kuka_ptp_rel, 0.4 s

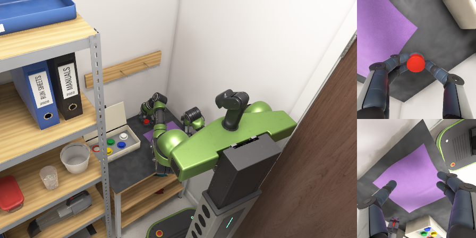R joints -14 2 126 -22 -94 -152, 482 -161 856, 0 1 -100, -93 37 0, 84, tips 0 -51 146, 12 50 147, -12 50 147. L joints -25 40 61 -38 -86 -112, 692 16 809, 0 0 -100, 70 72 0, 29, tips 0 24 145, 12 -22 147, -12 -23 146. Torso joints 528. Camera -503 669 2295, 55 -42 -72, -48 -86 14

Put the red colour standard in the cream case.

R: PTP_REL {A1 0.05, A2 0.00, A3 -0.02, A4 0.04, A5 0.03, A6 -0.02}
R: GRIP(84.4)
L: PTP_REL {A1 7.46, A2 -5.77, A3 15.12, A4 1.08, A5 -5.33, A6 -8.96}
L: GRIP(14.5)
